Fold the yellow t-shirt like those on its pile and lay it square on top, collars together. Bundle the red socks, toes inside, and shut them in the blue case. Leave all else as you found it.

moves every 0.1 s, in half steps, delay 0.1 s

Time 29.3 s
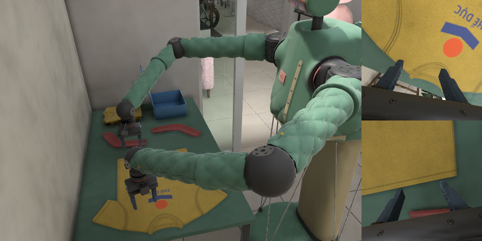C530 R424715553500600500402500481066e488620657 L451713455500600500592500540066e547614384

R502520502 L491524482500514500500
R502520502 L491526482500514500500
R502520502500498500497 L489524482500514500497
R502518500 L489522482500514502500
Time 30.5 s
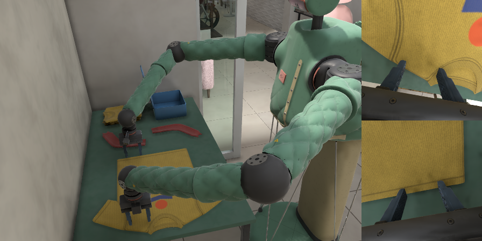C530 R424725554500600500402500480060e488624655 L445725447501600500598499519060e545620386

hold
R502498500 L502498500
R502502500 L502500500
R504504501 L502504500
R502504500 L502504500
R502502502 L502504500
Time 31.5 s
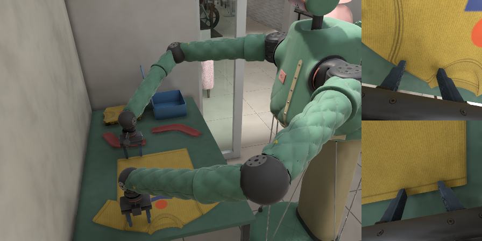C530 R424728553500600500402500480060e488626654 L446728447501600500598499520060e545622386

R502502500 L502504500
R502504500 L502502500
R502504502 L502502500
R502502502
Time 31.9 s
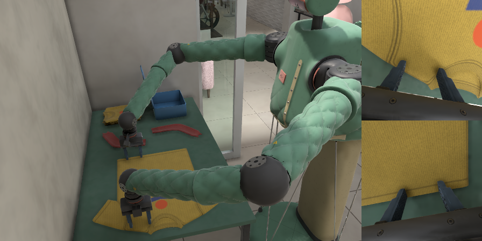C530 R424729554500600500402500480060e488626654 L446729447501600500598499520060e545623386

L502498500
hold
hold
R502498500 L502498500
R502500500 L502500500
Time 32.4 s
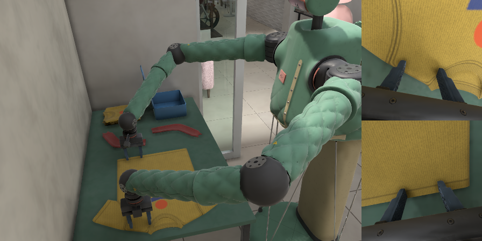C530 R424730554500600500402500480060e488627654 L446730447501600500598499520060e545623386

R502502500 L502502502
R502504500 L502504502
R502504500 L502504500
R502504500 L502504500
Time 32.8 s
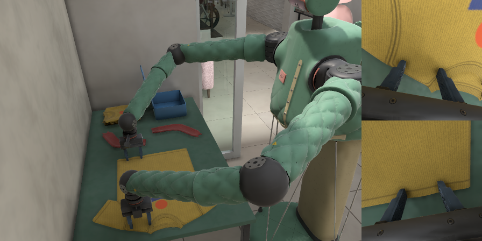C530 R424731554500600500402500480060e488627654 L446730447500600500598500520060e545623386

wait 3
R502506500
hold
R502504500
hold
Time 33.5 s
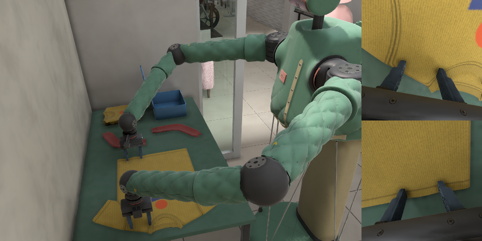C530 R424731553500600500402500480060e487627653 L445731447500600500598500519060e545624387

hold
R504504501500500500495 L502504500500500500495
hold
L502502500
hold
R504502503
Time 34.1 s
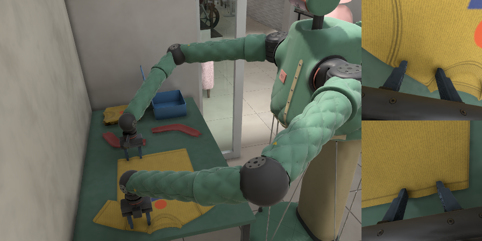C530 R424731554500600500402500480055e487627653 L445731447500600500598500519055e545624387

hold
R502504500500500500495 L502504500500500500495
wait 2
L502502500
R504504503500500500495 L502502500500500500495
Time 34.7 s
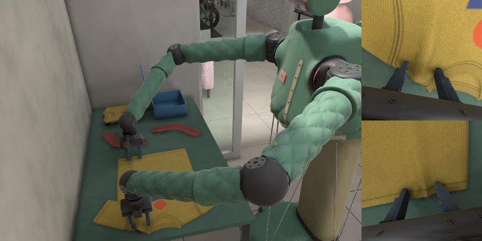C530 R424731553500600500402500480050e487627653 L445731447500600500598500519050e545624387

L502504500
hold
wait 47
R504506503500500500495 L504502499500500500495
hold
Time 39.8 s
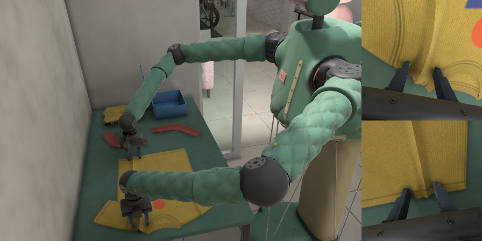C530 R424731553500600500402500480045e487627653 L445731447500600500598500519045e545624386

R504504503 L502504500
L502504500
hold
hold
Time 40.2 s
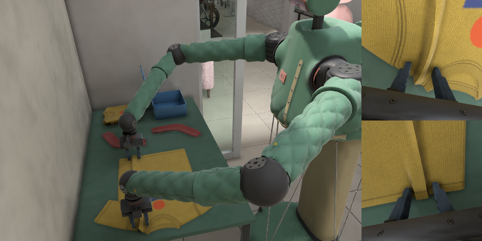C530 R424731554500600500402500480040e487627653 L445731447500600500598500519040e545624386

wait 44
R504504501500500500495 L504506501500500500495
L504504501
L502504500500500500495
hold
R502504502
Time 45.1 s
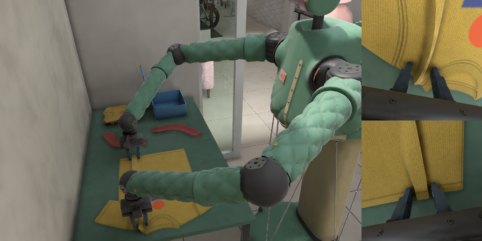C530 R424731553500600500402500480035e487627653 L445731447500600500598500519035e545624386

hold
hold
hold
hold
L504504499
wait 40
R504502503500500500495 L502506500498500500495
R504504503
R502504500500500500495 L504504499
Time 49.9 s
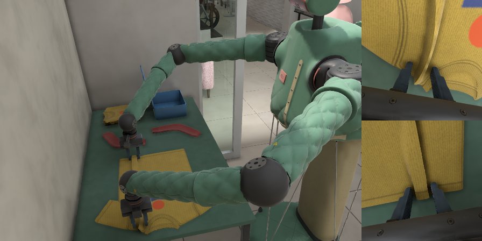C530 R424731554500600500402500480035e487628653 L445731447500600500598500519035e545624387

hold
hold
R504504503
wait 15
R504506503
hold
R504504503
hold
hold
hold
hold
hold
hold
hold
hold
hold
hold
hold
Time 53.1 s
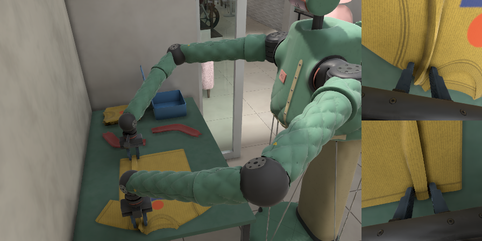C530 R424731553500600500402500480030e487628653 L445731447500600500598500519030e545624386

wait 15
R504506503500500500494 L502504500500500500495
hold
R504504503 L504504499500500500494
hold
R504504501500500500495 L502504500500500500496
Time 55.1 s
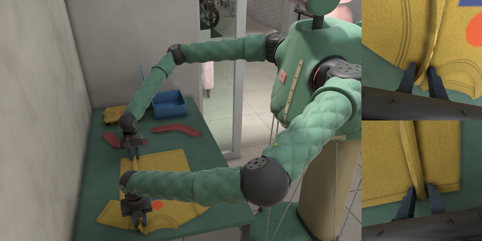C530 R424731554500600500402500480024e487628653 L445731447500600500598500519025e545624386

hold
hold
L504504499
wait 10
L504506499
hold
hold
L504504499
hold
hold
hold
hold
hold
hold
hold
hold
hold
L504506499
hold
hold
L504504499
hold
hold
hold
hold
hold
hold
hold
L504506499
hold
hold
L504504499
hold
hold
hold
hold
hold
hold
L504506499
hold
R504506501500500498495 L504504499498500500494
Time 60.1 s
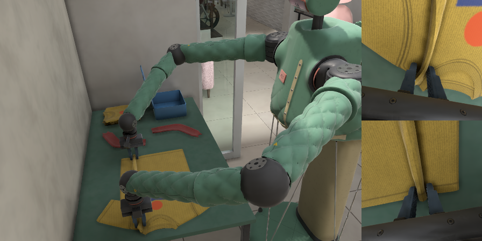C530 R424731554499600500402499480020e487628653 L445731447500600500598500519021e545624386

hold
R504504503
L502506500
R502504500500500500495 L502506500500500500496
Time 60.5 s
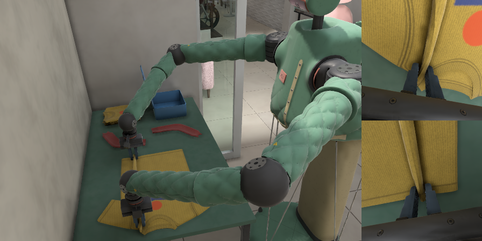C530 R424731554500600500402500480015e487628653 L445731447500600500598500519015e545624386

L504504499
R504506503 L504504499500500500497
hold
R504504503500500500495 L502504500500500500495
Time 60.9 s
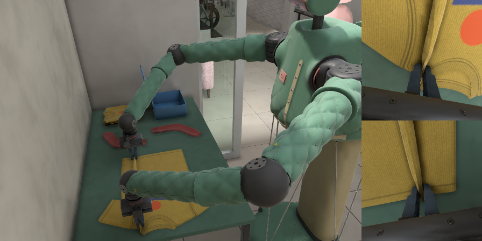C530 R424731553500600500402500480010e487628653 L445731447500600500598500519007e545624386

R504504503500500500495
hold
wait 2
R504506503500500500490
hold
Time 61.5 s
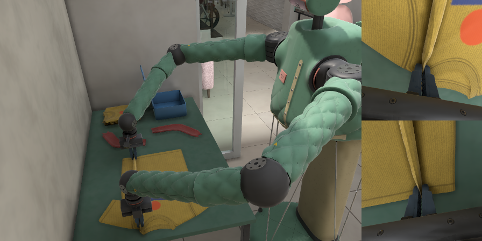C530 R424731553500600500402500480004e487628653 L445731447500600500598500519004e545624386

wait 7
R502500502 L504500499
R502492502 L502492498
R502480502 L502480500
R504466503500502500500 L502466500
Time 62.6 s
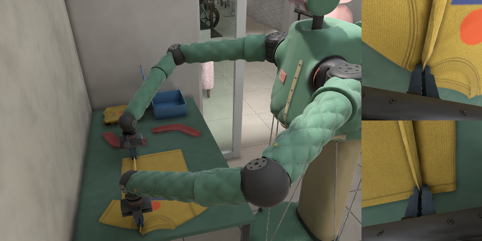C530 R424730554500600500402500480004e488627654 L445730447500600500598500519004e546623386

R504456501 L504454501
R502448500 L502448500
R500444500 L500444500e491484506
R500444502e497480493 L500444500e486480508
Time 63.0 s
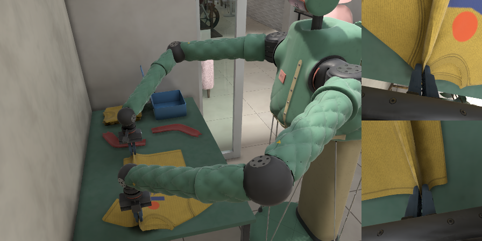C530 R424720554500600500402500481004e488623656 L445720447500600500598500519004e547618384

R500440502e494476489 L500440500
R498436502e494478489 L498436500
R500444502e495486491 L500442500
R500442500e497486493 L500444500
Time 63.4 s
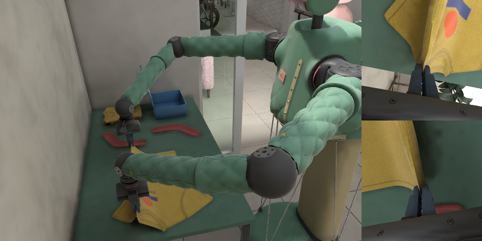C530 R423706554500600500402500481004e488616658 L445706447500600500598500519004e548612383

R498442500e494484489 L496440499e486494510
R494440499500500498500e492486486 L494442499e486490512
R490436498e493482483 L490436498e483478515
R486430498e493476483 L486428498
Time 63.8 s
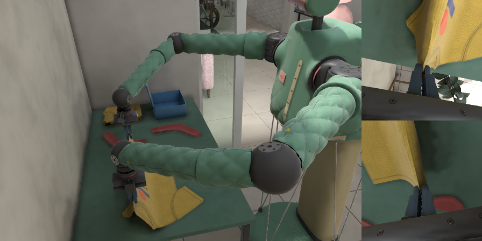C530 R422695553500600500402500481004e489610659 L443695446500600500598500519004e549606382

R484428497e491480480 L484426499e480482519
R482424497e490478476 L480424499e480484521
R476422496500500500500e491476472 L479424494
R472416495 L475414494
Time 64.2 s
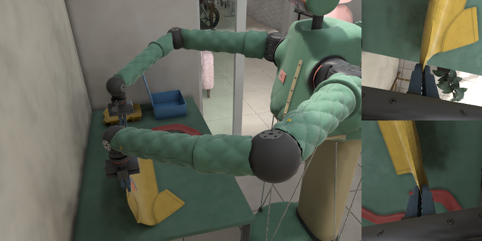C530 R418679553500600500402500481004e488603657 L439679446500600500598500519004e548599384

R474420496 L474420496
R474420496 L474422496498500500500e470478529
R476426496 L474426497e470478531
R474424496 L472422497e470478533
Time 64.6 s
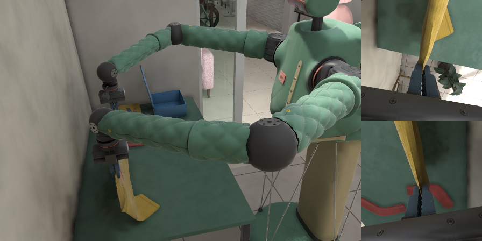C530 R410660551500600500402500481004e487595653 L432660444500600500598500519004e545593387

R474430497 L475428494e472480534
R476434496 L478434496
R478438496 L478438496
R482446497 L482448497
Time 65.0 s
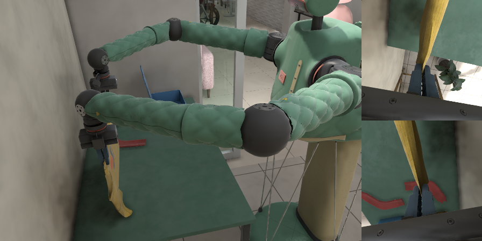C530 R405647550500600500402500481004e487590649 L426647443500600499598500519004e543587391

R484454497 L484454497
R486462498e490492464 L488460498
R492474499e490494466 L492474499
R496482501 L496482499
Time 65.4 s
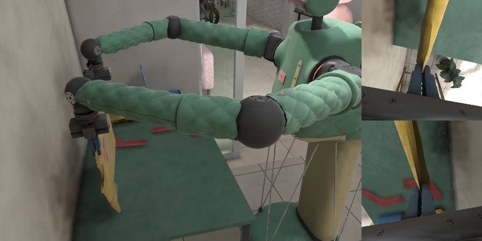C530 R401638549500600500402500481004e486587645 L423638443500600499598500519004e541584394

R500492502
hold
R504496501
hold
